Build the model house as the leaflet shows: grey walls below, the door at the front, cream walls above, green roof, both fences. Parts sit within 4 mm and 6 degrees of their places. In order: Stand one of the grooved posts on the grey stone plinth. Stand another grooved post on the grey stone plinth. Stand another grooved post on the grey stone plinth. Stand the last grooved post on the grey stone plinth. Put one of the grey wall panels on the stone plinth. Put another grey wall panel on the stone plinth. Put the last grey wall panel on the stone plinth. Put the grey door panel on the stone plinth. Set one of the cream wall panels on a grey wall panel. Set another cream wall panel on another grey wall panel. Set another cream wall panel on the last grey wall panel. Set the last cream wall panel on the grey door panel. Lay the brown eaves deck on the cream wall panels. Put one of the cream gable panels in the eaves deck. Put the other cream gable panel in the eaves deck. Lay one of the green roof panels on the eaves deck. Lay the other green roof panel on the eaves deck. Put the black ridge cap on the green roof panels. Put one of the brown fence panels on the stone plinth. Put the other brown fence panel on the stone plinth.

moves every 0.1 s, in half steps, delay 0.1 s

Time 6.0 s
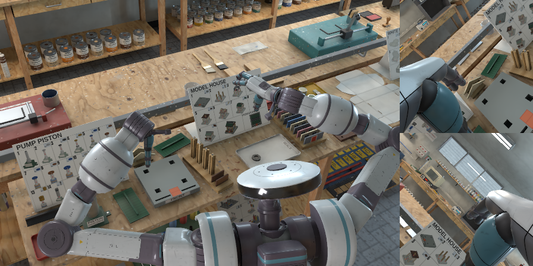C541 R564764614477582553445444562119t521486652i530630654m506630654e699772550 L461788553499600500515500401119t522514652i530370654m506370654e399795455

R543526489464526499500e492498505
R543524487468526496500e494498504
R543522485472524494500e496496502
R541518481473522492500e492494505
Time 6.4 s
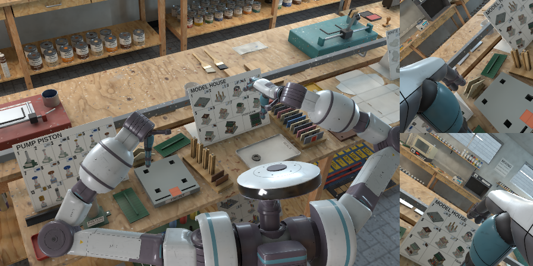C541 R573770610485593534460463584119t521486652i530630654m506630654e698772551 L461788553499600500515500401119t522514652i530370654m506370654e399795455

R539516479475520492500e494498504
R537514479477518492500e494498504
R535512480479516491500e494500504
R531508480481514493500
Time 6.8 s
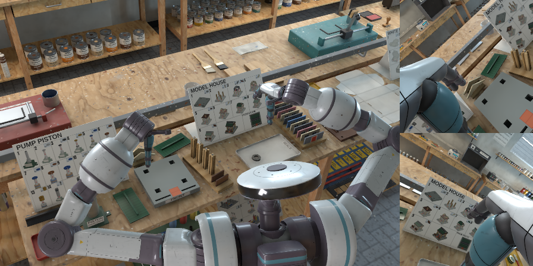C541 R582774605493598518472481594119t521486652i530630654m506630654e698772551 L461788553499600500515500401119t522514652i530370654m506370654e399795455

R527508480483512493500
R523504482485512493500
R521504485487510493500e496500504
R517504487490508495500e492504507
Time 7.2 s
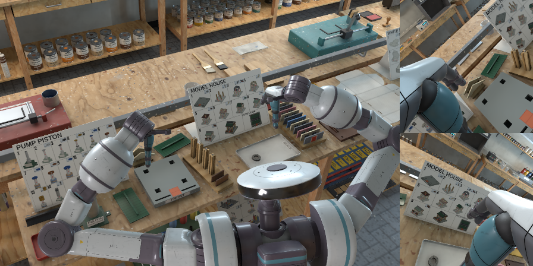C541 R588775600498600506481494598119t521486652i530630654m506630654e697771551 L461788553499600500515500401119t522514652i530370654m506370654e399795455

R513504491492506497500
R510504493494504496500
R508502493496502496500
hold
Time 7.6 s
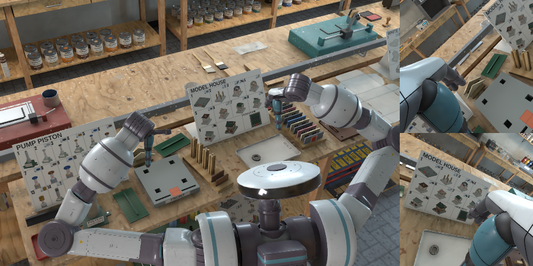C541 R590776598500600501484499599119t521486652i530630654m506630654e697771552 L461788553499600500515500401119t522514652i530370654m506370654e399795455

hold
hold
Rm500499500
Ri498500500m500485501
Ri495500500m500448485
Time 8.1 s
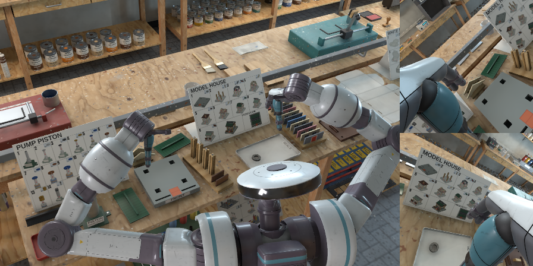C541 R591776597501600501484499599119t521486652i530630654m506630654e697771552 L461788553499600500515500401119t522514652i530370654m506370654e399795455

Ri493500499m502430456
Ri494500499m503445446
Rm502476459
Rm501494482
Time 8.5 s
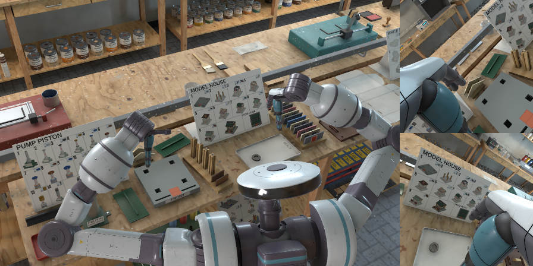C541 R591776597501600501484499599087t521486652i523629653m508557608e697771552 L461788553499600500515500401119t522514652i530370654m506370654e399795455

Rm500498492
Rm500500494
hold
Re509478487
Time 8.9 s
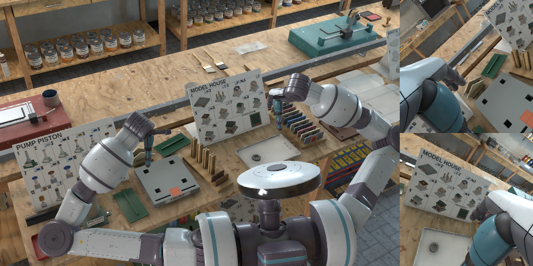C541 R591776597501600501484499599086t522486652i522629653m508554594e697771552 L461788553499600500515500401119t522514652i530370654m506370654e399795455

Re514458477
Re516454473
Re514456473
Re512456473
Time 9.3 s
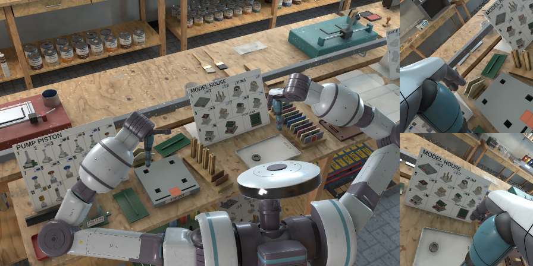C541 R591776597501600501484499599086t522486652i522629653m508555593e700762547 L461788553499600500515500401119t522514652i530370654m506370654e399795455

Re510456473
R500500500e510458473
Re508458473
Re508460473
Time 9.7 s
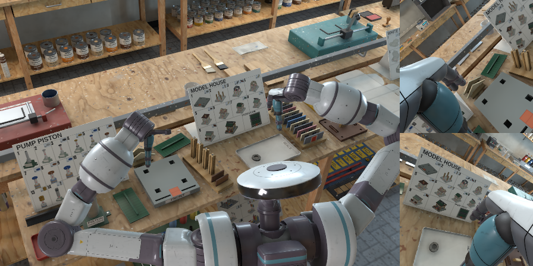C541 R590776598501600501484499599086t522486652i522629653m508555593e702753541 L461788553499600500515500401119t522514652i530370654m506370654e399795455

Re506460474
R500500500e504458472
Re502456472
Re500458472
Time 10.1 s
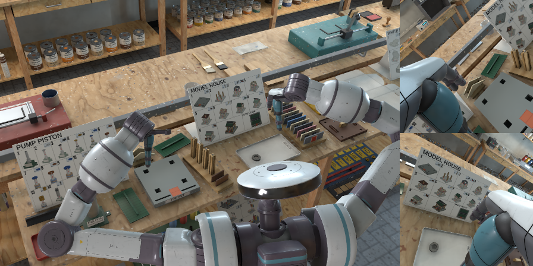C541 R591776598501600501484499599086t522486652i522629653m508555593e703744536 L461788553499600500515500401119t522514652i530370654m506370654e399795455

Re500458472
Re500464474
hold
hold
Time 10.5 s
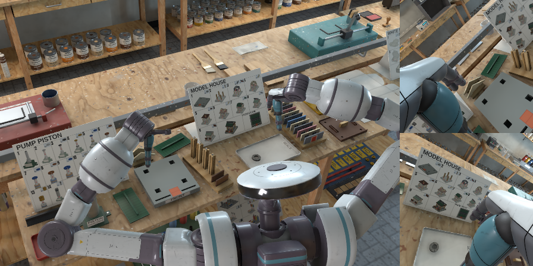C541 R591776597501600501484499599086t522486652i522629653m508555593e702737531 L461788553499600500515500401119t522514652i530370654m506370654e399795455

hold
hold
hold
hold
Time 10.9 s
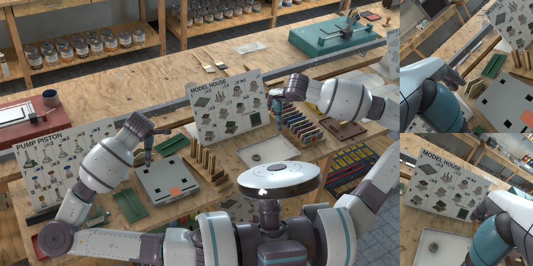C541 R591776598501600501484499599086t522486652i522629653m508555593e703737531 L461788553499600500515500401119t522514652i530370654m506370654e399795455

hold
R494504498498496500500t500502500i500491502 L484500505
R486508499498488500500t500505501i500488502e499514512 L469498512
R478512498500482500500t500508501i500486501e502530522 L451498519
R474516498500476500500t500509501i500488500e502542528 L440498526
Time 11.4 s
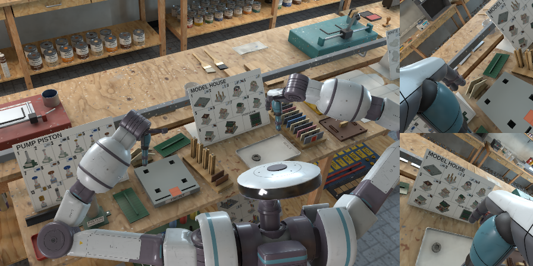C541 R587778597501600501475499597072t522493653i522615654m508555593e702740533 L454788556499600500515500401119t522514652i530370654m506370654e399795453

R470518496500470500500t500510500i500489500e500546530 L426498531
R464520497500466502500t499511500i499490500e496552534 L414498534
R460522495500464502500t499511500i499489500e493558539 L406496537
R460524495498462502500t500511500i500489500e489562541 L404496539
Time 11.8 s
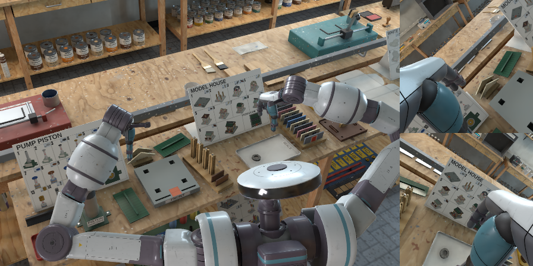C541 R580781596501600501454499589055t521504653i521604654m508555593e701751541 L438787563500600499515499401119t522514652i530370654m506370654e398795450

R460526497498462500500t500511500i500489500e486548535 L412498536
R458526497498462502500t501511500i501490500 L422498531
R457524493500462502500t500511500i500495500 L436498525
R459522493500462502500t500511500i500496500 L449496520
